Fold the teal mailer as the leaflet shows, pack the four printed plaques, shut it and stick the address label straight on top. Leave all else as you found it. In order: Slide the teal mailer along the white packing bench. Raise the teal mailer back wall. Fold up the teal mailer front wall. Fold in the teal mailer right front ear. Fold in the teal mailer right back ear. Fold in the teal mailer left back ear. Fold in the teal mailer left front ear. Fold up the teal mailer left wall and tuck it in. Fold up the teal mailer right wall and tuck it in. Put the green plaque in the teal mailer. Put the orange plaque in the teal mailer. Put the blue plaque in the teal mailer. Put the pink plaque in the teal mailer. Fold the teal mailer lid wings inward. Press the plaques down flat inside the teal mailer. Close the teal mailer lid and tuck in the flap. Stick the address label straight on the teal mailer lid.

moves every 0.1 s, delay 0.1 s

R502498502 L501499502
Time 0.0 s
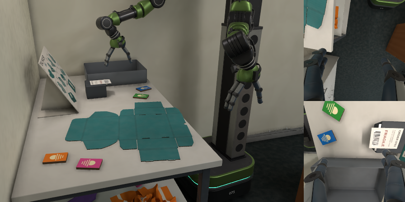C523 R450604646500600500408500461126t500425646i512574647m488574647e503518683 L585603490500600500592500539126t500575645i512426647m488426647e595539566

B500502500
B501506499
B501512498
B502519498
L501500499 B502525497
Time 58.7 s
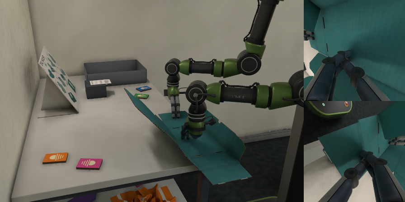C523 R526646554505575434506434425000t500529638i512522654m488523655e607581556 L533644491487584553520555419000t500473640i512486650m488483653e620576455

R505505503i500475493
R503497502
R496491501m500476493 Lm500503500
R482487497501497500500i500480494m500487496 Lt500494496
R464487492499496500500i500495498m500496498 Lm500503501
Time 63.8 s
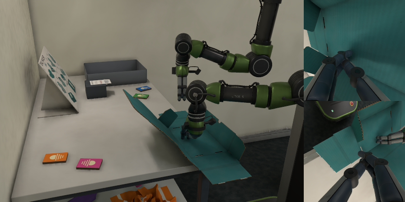C523 R532618544498591458495458409000t500528639i512517651m488521654e615582552 L533644492487584553520555419000t500473640i512487650m488482654e620576455

Rm500495500 L506495499t500494495m500503499
Rm500495499 L512487488499498500500
R501499499 L518481474501496501500i500508497
R504500491499500500500i500498500 L526480457503493502500t500493495i500501499
R507502480498499500500m500496498 L533485444504491502500t500492495i500500499
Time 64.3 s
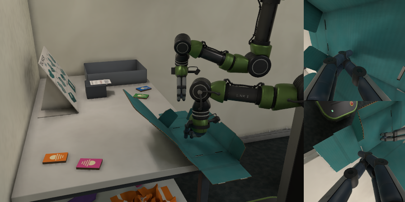C523 R532618544498591458495458410000t500528639i512517651m488521655e616582552 L538639485484584553523555420000t500473640i512486651m488482654e628579451

R509506462496498500500 L536490437505490501500t500492495i500501499
R512509447494498500500 L534493434506491501500t500494496i500502499
R514516438493497500500m500496499 L523497433507494502500
R515523436492495500500m500496500 L511503432507497503500m500504499
R515532438490493500500 L496508431507500503500t500496496
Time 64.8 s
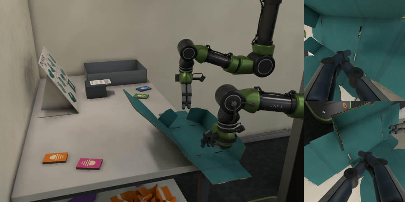C523 R536623522500587451498451413000t500528639i512517651m488520654e619582552 L549636457476578558530563428000t500472639i512484651m488481654e643582445

R515541442489492500500m500496501 L484511432507502503500
R514545448490492499500 L469511440505502502500t500495496m500504499
R513545455491492499500 L457511450503502501500t500494496
R510539468493494500500m500495499 L451510469501501501500t500493495i500502500m500503499
R506532481 L451509489t500494496i500502501
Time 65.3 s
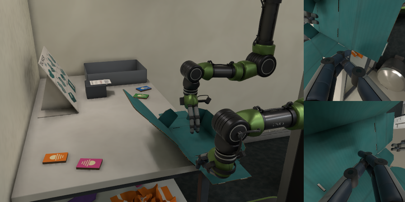C523 R541641500507580440507440420000t500528639i512517651m488521655e619582552 L536641433476572565527569433000t500472639i512484651m488481653e625578437

R504524492m500496498 L465508513499497501500
R502517497 L483505531499493500500i500503500m500504499
R502513500i500497500 L507497535499492500500t500495496
Ri500495501m500495499 L525487528499493500500t500496496m500503498
Ri500493501 L537483524t500495496
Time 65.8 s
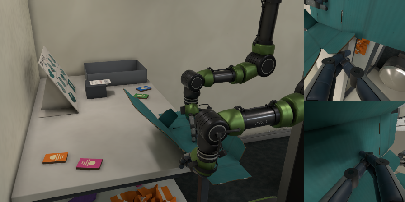C523 R542645499507578437509437423000t500530638i512520652m488523654e619582552 L530641442471573562531569435000t500472639i512483652m488482653e624578439

Ri500491501 L540482527i500503499
Ri500490500m500494498 L533487536m500503500
R503511497503500500500i500489499 L523492545t500494496
Ri500486498m500495499 L508500549m500503501
Ri500483497m500495500 L495507548t500495496m500503500
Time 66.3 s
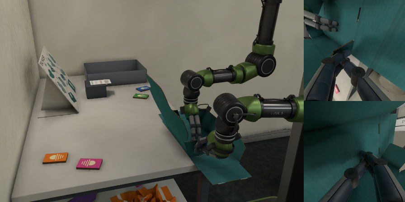C523 R542645499508577437509436424000t500529639i512520653m488521653e618582552 L543636458470573561532568435000t500472639i512484652m488482653e639581445

Ri500480496 L487511539
R503512497i500477494m500495501 L484512528
L487510516m500503499
Lt500494496
L500498494
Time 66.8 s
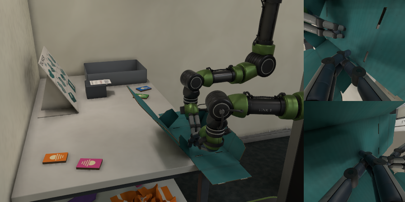C523 R542645499508577436509436424000t500528639i512519653m488521655e618582552 L538640470470573562532569435000t500472639i512483652m488482653e634581446

Rm500496499 L507490482
L512486467t500496497i500503499
L514486454m500503499
Rm500496499 L518492446500502500500
L524500443500504500500
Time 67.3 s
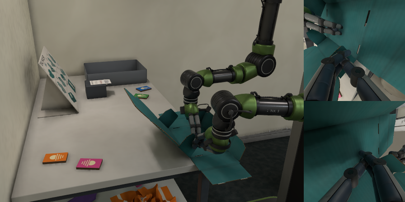C523 R542645499508577436509436424000t500528639i512519653m488521654e618582552 L542635456470572562532569435000t500472639i512483651m488482652e639581444

Ri500478493m500496498 L536507450500505500500m500503499
L546509459499506499500
Rm500496499 L557508478497505499500
L564506496495504498500t500495497m500503499
Rm500496501 L569505511494502497500
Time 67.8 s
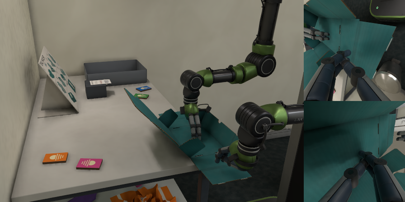C523 R542645499508577436509436424000t500528639i512518653m488520653e618582552 L563638441475574562527567431000t500472639i512483651m488482652e653582447

L570504519493501497500
L566505524494500497500t500496497
L559505528
L536507533502502500500
Rm500496499 L510508535507505502500
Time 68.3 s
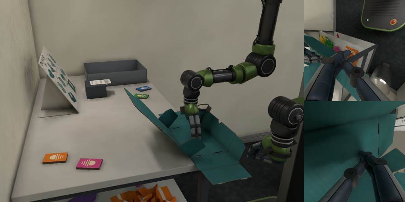C523 R542645499508577436509436424000t500528639i512518653m488521655e618582552 L590640451478579557529561426000t500472639i512483651m488482652e679577454

L482504525509507503500t500495497
L463498509508507502500
Rm500495499 L451493498505505501500
Rm500495498 L447491495t500496497
L447494505501501500500
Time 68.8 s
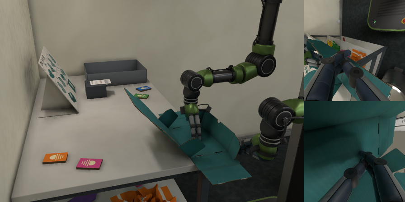C523 R542645499508577436509436424000t500528639i512518653m488521654e618582552 L576640457481573566521569430000t500472639i512483651m488482652e667581450

L450497518
L461502532t500495497
Rm500496500 L472506541
L486508541
Rm500495501 L496508535t500496497
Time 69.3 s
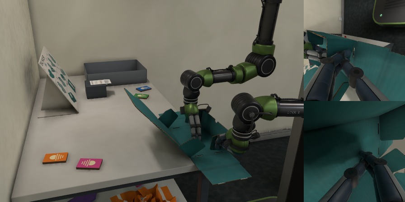C523 R542645499508577436509436424000t500528639i512518652m488521654e618582552 L561640470481573566521569430000t500472639i512484651m488482652e653582446

L501506523
Rm500495500 L502503511
L501498495t500495497
Rm500496499 L501493480m500503500
L507489464
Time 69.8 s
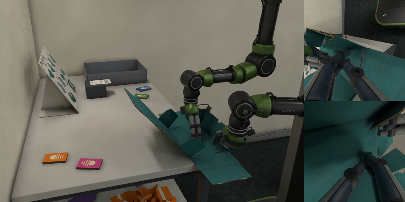C523 R542645499508577436509436424000t500528639i512518653m488521655e618582552 L562641473481572566521569431000t500472639i512483651m488482652e654582446

L515488453t500496497
Rm500495499 L525490446500498500500
L534494444500495500500
Rm500495498 L537496449500494500500t500495496
L535498456500493500500
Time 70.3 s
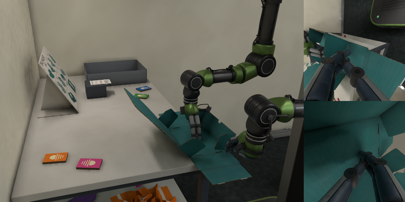C523 R542645499508577436509436424000t500528639i512518653m488521654e618582552 L572637451478572566523569432000t500472639i512483651m488482652e663581450

L524499470
L513500484
Rm500495500 L504501495499499499500
Lm500503499
Rm500495501
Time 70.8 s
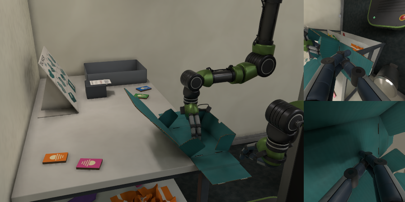C523 R542645499508577436509436424000t500528639i512518652m488521654e618582552 L578636444475572565527569433000t500472639i512483651m488482652e666580453

L499500499
Rm500495499 L501501500500497501500
Rm500496499 L505502503501489502500
L510504508502480503500m500503499
Rm500495499 L515506512503471504500
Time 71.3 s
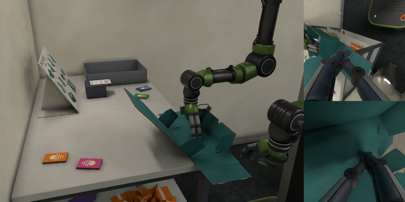C523 R542645499508577436509436424000t500528639i512518653m488521654e618582552 L580637445467571562532570436000t500472639i512483651m488482652e671579455

L519507514503465505500
Rm500495498 L520508516503462505500
L519507515503463505500
L515506513503469505500
L512505510502474504500
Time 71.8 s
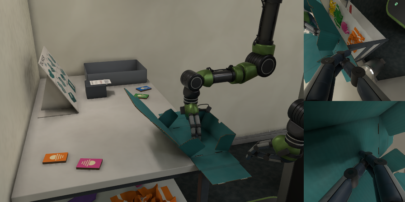C523 R542645499508577436509436424000t500528639i512518653m488521653e618582552 L587640451436566539554575462000t500472639i512483651m488482652e694571459

Rm500495500 L510504508502478503500m500503500
L509504508502480503500
Rm500495501 L509504507502481503500
Rm500495500 L509505508502481503500
L509505508502480503500m500503499
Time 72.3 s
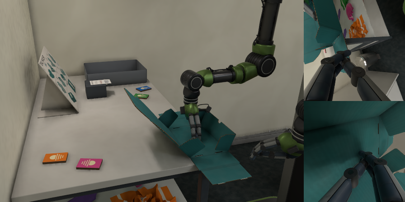C523 R542645499508577436509436424000t500528639i512518653m488521655e618582552 L591641454423562519559579482000t500472639i512483651m488482652e705565446

Ri500478493m500496499 L507507507502481504500
L505510505502484505500
Rm500496499 L502515504502487506500
Rm500496499 L500517503501488507500
L496522502501490509500
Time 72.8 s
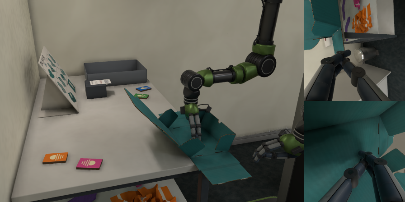C523 R542645498508577436509436424000t500528639i512518652m488521654e618582552 L594646456417555501555583497000t500472639i512483651m488482652e701564423

Rm500496499 L487530498501493513500m500503499
Rm500496498 L476535494501496514500
L466527491500499512500
Rm500496499 L463512489500501508500
L465494489500504504500
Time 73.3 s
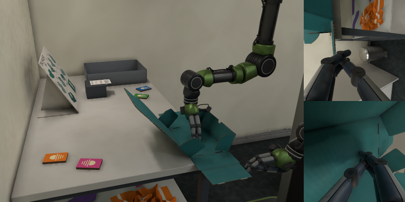C523 R542645498508577436509436424000t500529639i512518652m488521653e618582552 L583656454408540497540592501000t500472639i512483651m488482652e694570429

Rm500495501 L471482490500506501500m500503500
Rm500495501 L478477493500509500500
Rm500495500 L484476496500510499500
L487477498500511498500t500494496
L487476500499515497500
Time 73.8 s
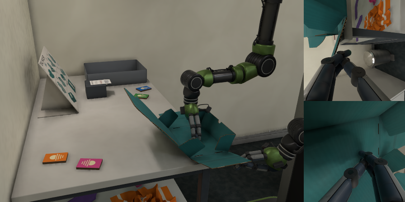C523 R542645498507577436509436424000t500528639i512518652m488521654e618582552 L575648451408539508539592496000t500472639i512484651m488482652e695571444

L483473503498522494500t500495496
L479470506497530491500t500495497
Rm500495499 L476472510496535488500t500496497
L475477512495538487500t500495496m500503499
Rm500495498 L474483513494538487500t500496497i500504499
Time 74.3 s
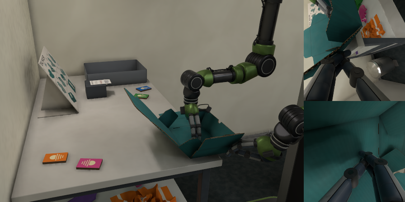C523 R542645498507577436509436424000t500528639i512518652m488521654e618582552 L567637455425551541544586474000t500472639i512484651m488482652e684576453

L473487514493538489500t500495496i500503499
L473491516492539490500
L473494519491537491500m500503500
Rm500495500 L474497520490533491500
L479498518490525493500t500494496
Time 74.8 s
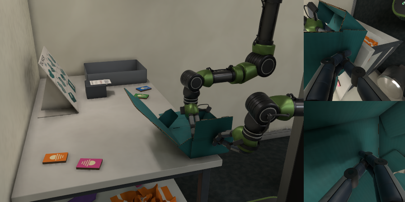C523 R542645498508577436509436424000t500529639i512518652m488521654e618582552 L557633462463566565532575442000t500472639i512485650m488482652e657582447

L489499510494513495500
Rm500495500 L501501498497499498500t500494496
R503512499 L514504484500485499500t500496497
Rm500495499 L525507474499474499500i500502500m500502499
Rm500495499 L532511471497467497500
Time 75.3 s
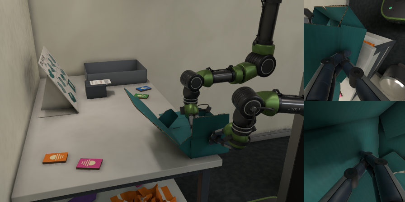C523 R542645498508577436509436424000t500529639i512519652m488521654e618582552 L558634460464571561537571440000t500472639i512484651m488482652e657582447

L532513474495465495500t500495497m500503499
Rm500495499 L527514480494468495500
L520512487495475495500
L511507493497485497500t500496497
Rm500495498
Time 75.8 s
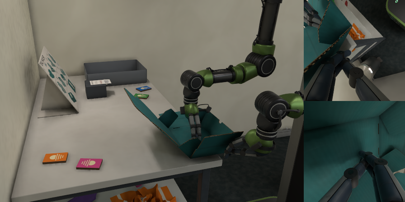C523 R542645498508577436509436424000t500529639i512518652m488521654e618582552 L569639451447577536563564457000t500472639i512483651m488482652e672580449

hold
hold
R503501500m500495499 L512499499500495500500t500495497
R502489501505502500500m500495500 L525497498500489501500
R501470506509507500500 L540496497499484503500m500503499
